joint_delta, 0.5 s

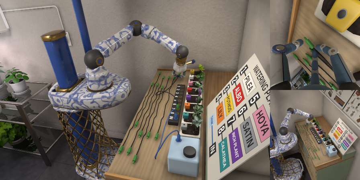R joints -62 70 -62 92 95 83 64, 494 332 44, -13 51 -85, -6 -86 -51, 28, tips 0 -45 146, 9 5 147, -9 5 147. Torso joints 582. Base. Camera 622 -910 661, -31 81 -50, 95 29 -11

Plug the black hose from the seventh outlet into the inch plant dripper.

R572484570550594555385499t500500500i499500500m501500500 B500500500
